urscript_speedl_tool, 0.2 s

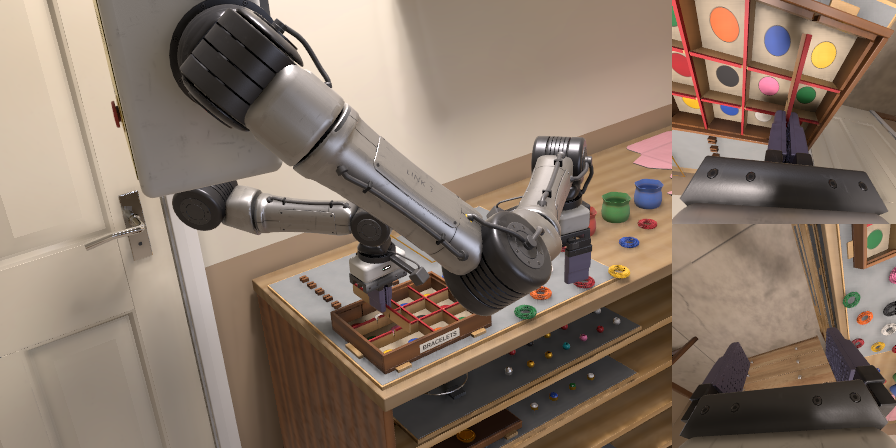R 291 639 1128, 0 100 0, -31 0 95, 94. L -1 779 1279, -3 100 5, -83 0 -56, 2. Base. Camera 864, -5 43 90, 99 11 0

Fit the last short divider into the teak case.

speedl(in_tool([0.000, 0.000, 0.000, 0.00, 0.00, 0.00]), a=5) # right
rq_move(0) # right
speedl(in_tool([0.035, 0.007, -0.002, 0.01, -0.01, 0.23]), a=5) # left
rq_move(255) # left
set_base([0.000, 0.000, 0.00])
